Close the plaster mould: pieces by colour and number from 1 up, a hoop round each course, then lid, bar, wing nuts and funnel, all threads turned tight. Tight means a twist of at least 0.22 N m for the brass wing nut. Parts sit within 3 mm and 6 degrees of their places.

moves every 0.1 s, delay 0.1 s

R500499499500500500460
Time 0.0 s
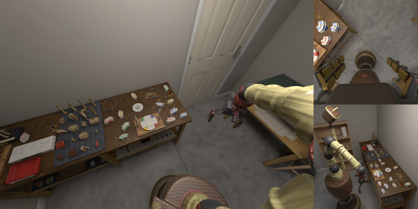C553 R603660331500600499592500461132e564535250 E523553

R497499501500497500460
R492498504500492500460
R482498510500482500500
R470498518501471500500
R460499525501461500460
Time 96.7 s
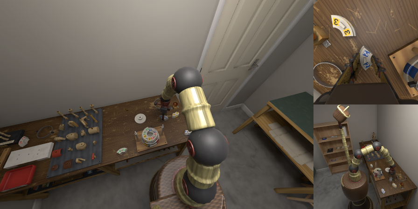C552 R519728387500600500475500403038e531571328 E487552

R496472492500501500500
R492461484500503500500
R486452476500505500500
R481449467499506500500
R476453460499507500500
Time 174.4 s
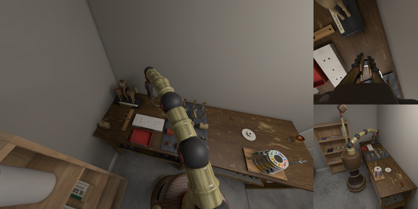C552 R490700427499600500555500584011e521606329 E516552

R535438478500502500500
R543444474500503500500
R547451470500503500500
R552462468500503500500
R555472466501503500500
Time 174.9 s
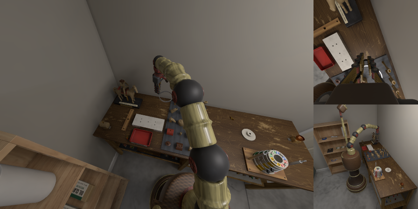C552 R508673416498600502558499581011e532577316 E516552

R558484464501504501500
R559492464501504501500
R559497464500504500500
R558498465500503500500
R557499464500503500500
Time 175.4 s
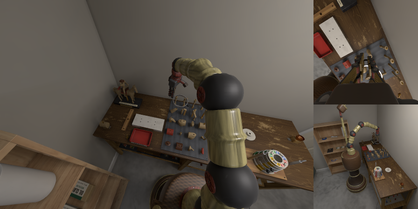C552 R534668401496600505563498578011e546558300 E516552

R558498464501504501500
R558498464501504501500
R558497464501504500500
R558498464500503500500
R558498464500503500500
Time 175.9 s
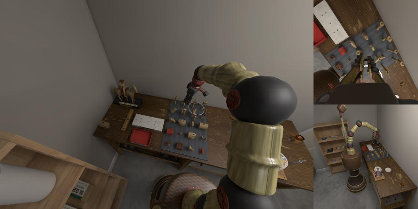C552 R565668382494599508568498573011e557549286 E516552

R557499465501504501500
R558498465501504500500
R558498464501504500500
R558498464501503500500
R557498464501503501500
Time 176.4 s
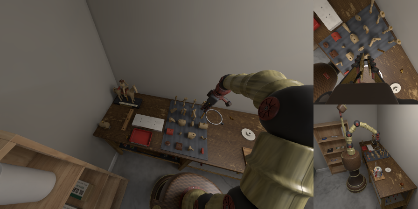C552 R593668365493599511572498569011e567544274 E516552

R558498465500504501500
R558499465500504501500
R557499465500504500500
R557499464501503500500
R557498464501503500500
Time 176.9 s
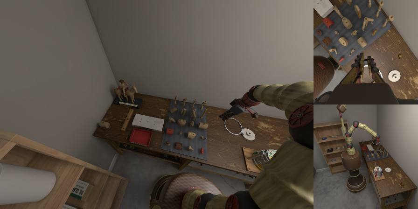C552 R621668348490599514577498564011e576543266 E516552

R557498465501504501500
R557498465500504501500
R557499465500504501500
R557498465500503500500
R556498465500503500500
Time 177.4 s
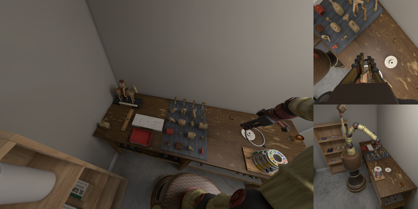C552 R650668331488598517580500559011e587545262 E516552

R556498465501504500500
R556500465501504501500
R556504465500503501500
R553513468500503500500
R547523471500503500500
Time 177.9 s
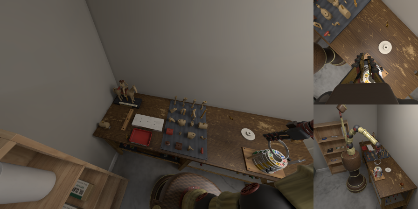C552 R678670314486597519583501555011e603551258 E516552

R535532478500503500500
R523534485
R510527493500501499500
R503516498
R498506500
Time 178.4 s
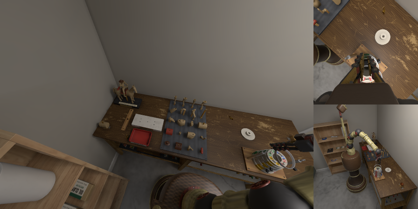C552 R691685305486597521585501552011e617561257 E516552

hold
hold
hold
hold
hold
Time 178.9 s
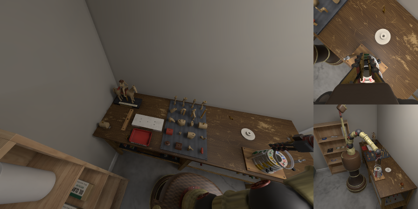C552 R691686305487597520585501552011e618562258 E516552

hold
R497498500
hold
R497498500
hold
hold
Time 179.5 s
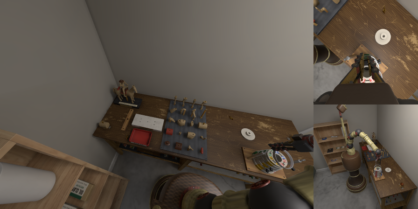C552 R691686306487597520585501552011e618562258 E516552

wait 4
R499503500
R500509501499500500500
R499512501
R499510500
R497505502
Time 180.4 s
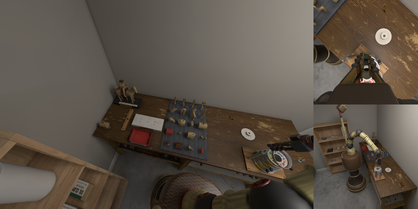C552 R691689306486597520585502552011e619564259 E516552

R495501504499500499500
R494502506496500497500
R495508505492500495500
R496511504490500494500
R497510503491500494500
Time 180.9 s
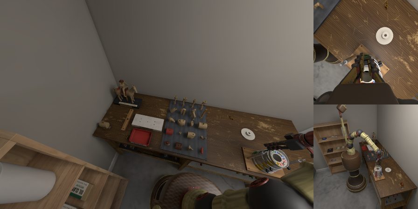C552 R690692308488598516585502552011e618565262 E516552

R497507502494500496500
R498505501496500497500
R499505499497500498500
R499506498498500498500
R499506498
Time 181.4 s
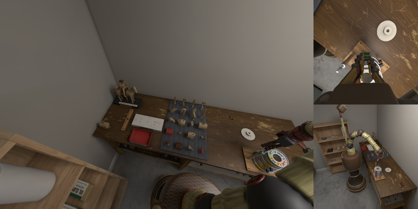C552 R689698309496600503585502552011e617566266 E516552

R499505498499500499500
R499503499
R499502499499500499500
hold
hold
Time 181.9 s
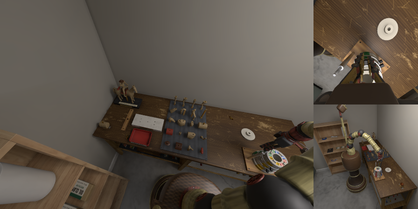C552 R690701309498600501586501552011e617567267 E516552

R498499499500500501510
R498498499500500501514
hold
hold
R499498499
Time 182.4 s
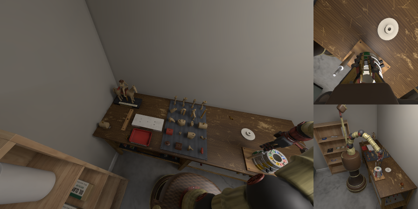C552 R689701309498600501585502552014e617567267 E516552

hold
hold
R499497499
R498492499
R498485500500500499536
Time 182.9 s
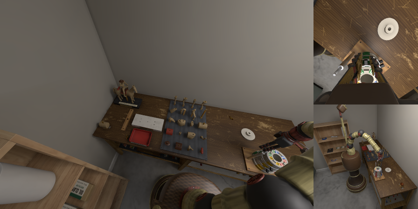C552 R689701308497600501585502552025e618567267 E516552

R499478501
R500476504
R503482514
R507491527
R512500543
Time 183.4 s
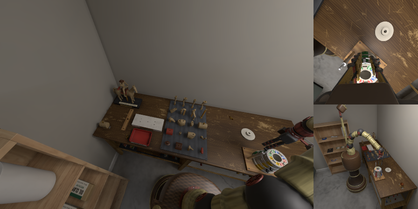C552 R691692313498600501586501552031e616564268 E516552

R515505553500500499500
R516514558
R515523556500500498500
R512535546
R509543536
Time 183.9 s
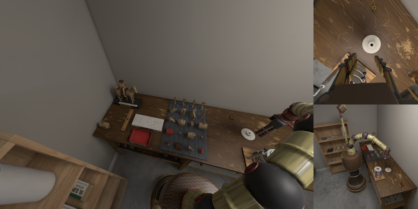C552 R698699339499600499585501552061e622579282 E516552

R504544520
R502537509
R500525502
R499514500
R499506499
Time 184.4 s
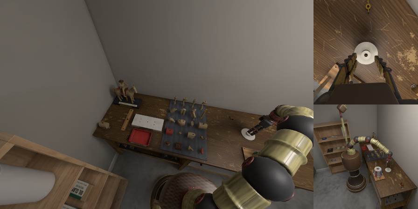C552 R700717346499600499585501552061e628595290 E516552

hold
hold
hold
R499504499500500499500
R499511498
R499520498
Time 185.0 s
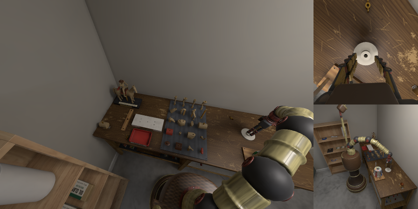C552 R701720347500600500586500552061e629596290 E516552

R499523499500500500469
R499521499
R499515499500500500465
R499506499
R498501499
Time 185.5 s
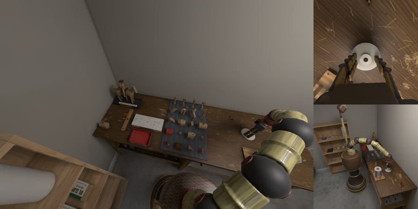C552 R701731346500600500585500552058e630603292 E516552

hold
hold
hold
hold
hold
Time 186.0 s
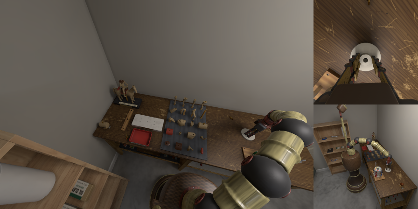C552 R701731346500600500585500552038e631604292 E516552

R499498499
R499493499
R499485499
R499469500
R498454499
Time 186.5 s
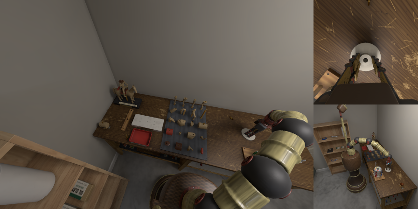C552 R701730346500600500586500552038e630602291 E516552

R498441499
R498436495
R499436487500501500500
R499440475
R499452460500503500500
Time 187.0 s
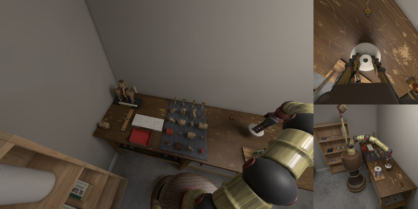C552 R701703344501600500586499552038e625586286 E516552

R498464447499504501500
R498480439499504501500
R498490436499504501500
R497497435499505500500
R497498437499505500500
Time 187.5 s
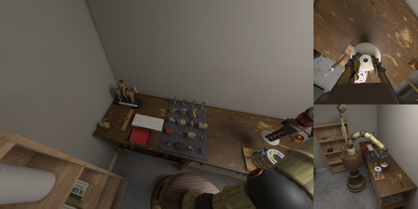C552 R700688320500600500589500546038e620569272 E516552

R497498443499504500500
R498498451499503500500
R499498466499503500500
R499499479
R498499491
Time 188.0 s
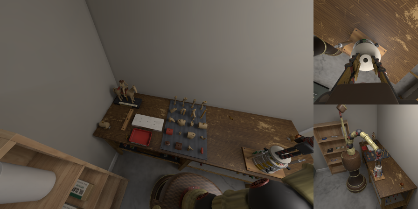C552 R700688294501600500592499540038e617562259 E516552

hold
hold
hold
hold
R499498499
hold
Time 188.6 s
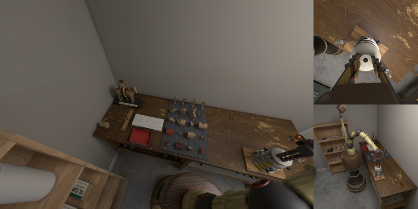C552 R700688292500600499592500540038e617562258 E516552

R499498499
R499498499
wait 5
R500502499501500500500
R500507499
R500511499
R499510499500500500507
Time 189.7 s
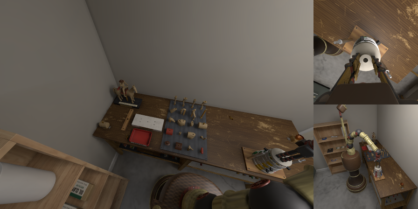C552 R700690292500600500592500540038e618563258 E516552

R499508499
R498507499501499500500
R498507499501491500500
R498507499500481500500
R498507499500475500500
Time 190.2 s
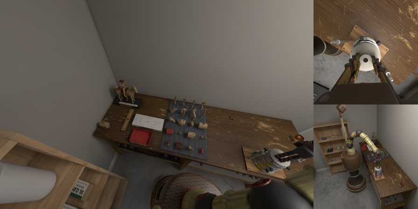C552 R701693292500600500590500543038e621565259 E516552

R497507499500477500500
R497507498500489500500
R496507499501501500500
R497507499501504500500
hold
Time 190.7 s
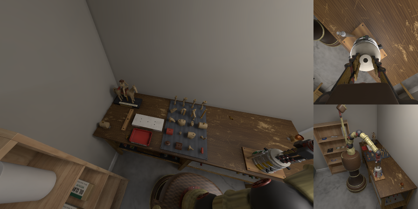C552 R702693292500600500577500564038e621565259 E516552

hold
R496503499501502500490
R496498499
R496495499
R496492499500500500500
R497492499500498500500
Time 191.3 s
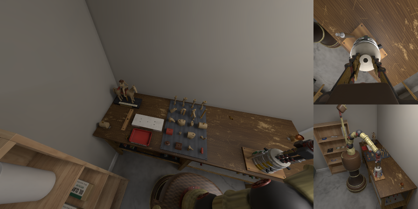C552 R700693292500600500579500561038e619564258 E516552

R498494499500496500500
R499498499
hold
hold
hold
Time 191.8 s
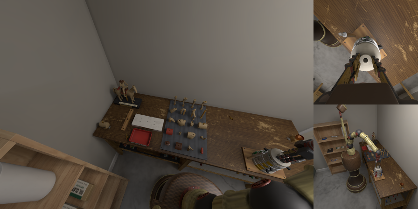C552 R700691292499600500577500564038e619564258 E516552

hold
hold
R498501500500499499500
R498505500500499499507
R498508500
R498507499500499500500
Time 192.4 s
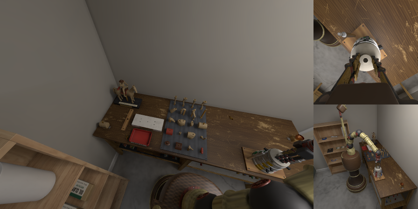C552 R700693292500600500576500565038e619564259 E516552

R498507499500490500500
R498507499500481500500
R498507499500475500500
R498507499500477500500
R497507499500489500500
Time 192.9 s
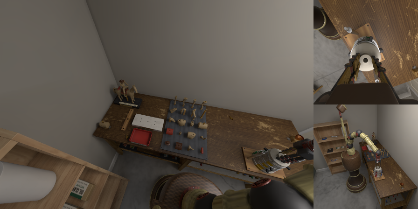C552 R701693292500600500558500582038e621565260 E516552

R497507499500502500500
hold
R497507499500504500500
hold
hold
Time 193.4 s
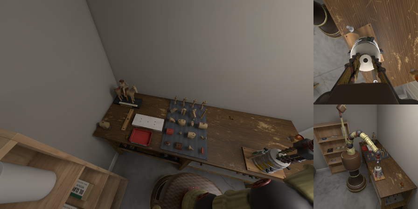C552 R701693292500600500556500583038e621565260 E516552

R497502499500501500490
R497498499
R497495499
R497492499
R498492499500498499500
R498494499501496499500
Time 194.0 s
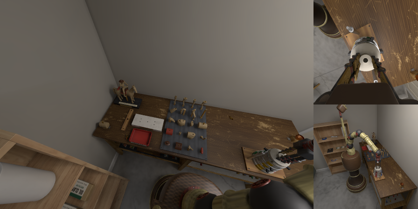C552 R700693292500600500557500582038e619564259 E516552

hold
hold
hold
R499501499500499500500
R498504498500497500507
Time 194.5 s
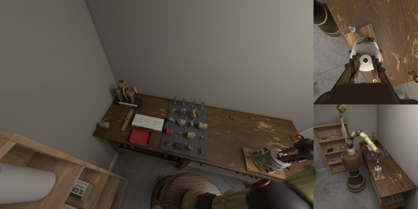C552 R700691292500600500554499584038e618563258 E516552

R498507498
R499506499500497500500
R499506499500490500500
R498506499500481500500
R498506499500476500500
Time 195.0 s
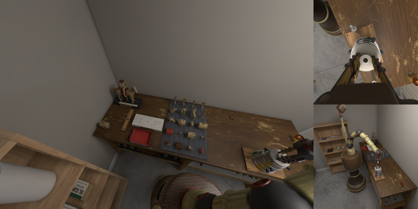C552 R701693292500600500548500588038e620565259 E516552

R497505498499477500500
R499499499500489499500
R499499498501501499500
R500499499501505499500
hold
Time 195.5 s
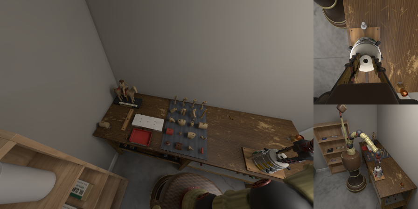C552 R700694292500600500525500597038e620565259 E516552

hold
R499499499500501500510
R499498499500501500514
hold
R499498498
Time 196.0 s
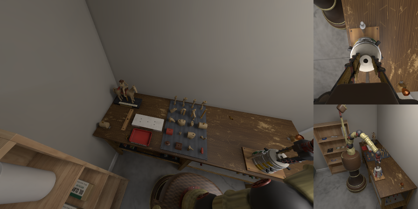C552 R700694292499600500527500596038e620565259 E516552

hold
hold
hold
hold
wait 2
R499492500
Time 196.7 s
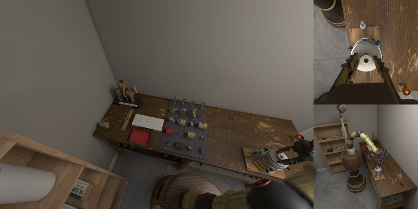C552 R700695291500600500528500596052e620565259 E516552

R498484500500500499506
R493470501500501499500
R484463503500502500500
R472464508500504500500
R459474513500506501500
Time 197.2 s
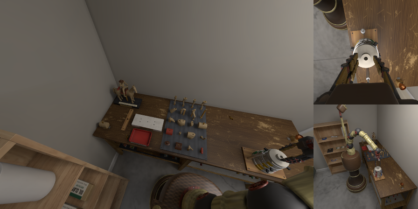C552 R696683293500600500529500596055e614559257 E516552

R447486517500509501500
R440494520500510501500
R437499520500510500500
R437499521500510500500
R437499520500510501500
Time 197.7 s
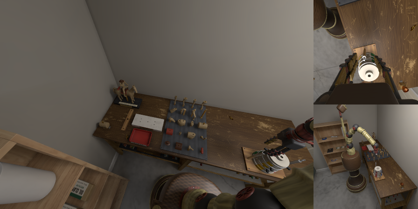C552 R670678302501600500544500590058e597549257 E516552

R437499520500510501500
R437499520501510501500
R437499521501510501500
R437499521501509501500
R437499521500509501500
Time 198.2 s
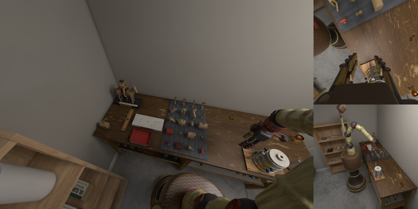C552 R639678313501600500559499581058e581543257 E516552

R437499521500510501500
R437499521500510501500
R437499521501510502500
R437499520501510502500
R437499520501510502500
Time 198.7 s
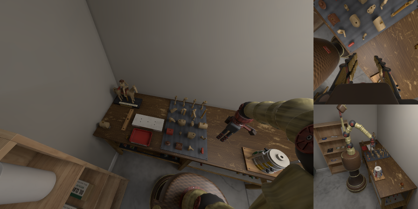C552 R609678323501600500572499570058e568540255 E516552

R437499520500510501500
R437499521501510501500
R437499521501510502500
R438499521501510502500
R438499521500510502500
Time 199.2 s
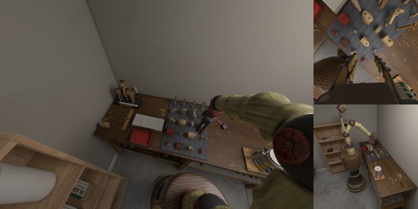C552 R578678334501600500583499556058e559540256 E516552

R438499521500509502500
R438499521500509502500
R438499520501510501500
R438498521501510501500
R438498521501510502500
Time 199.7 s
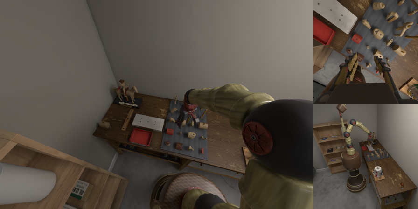C552 R547678344502600499591498541058e551541263 E516552

R438498521500510502500
R438499521500510502500
R438499521500510501500
R438499521501510501500
R438498521501510501500
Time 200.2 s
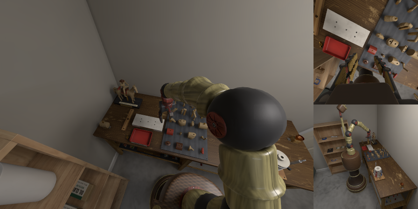C552 R516678354502600499597499525058e541545273 E516552

R438498520501510502500
R438499521500510502500
R438499521500510501500
R438502521501510501500
R438508520501509501500
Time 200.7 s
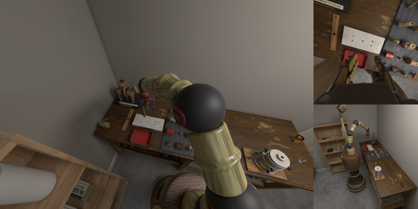C552 R485678365502600499600498507058e527552284 E516552

R439517519501509501500
R442528520501509501500
R445537519501509502500
R449543517501509502500
R452546516501508502500
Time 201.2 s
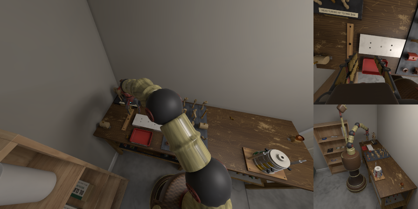C552 R457691375501600499600499491058e510568297 E516552

R454549515501507501500
R456549515501507501500
R463545512501506501500
R472539509501505501500
R485526505
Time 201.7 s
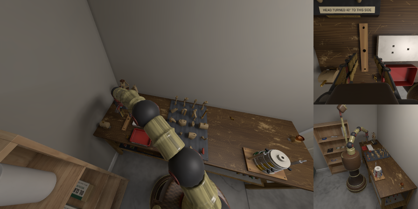C552 R436714382502600498598498479058e494594307 E516552

R494515501
R500505500
hold
hold
hold
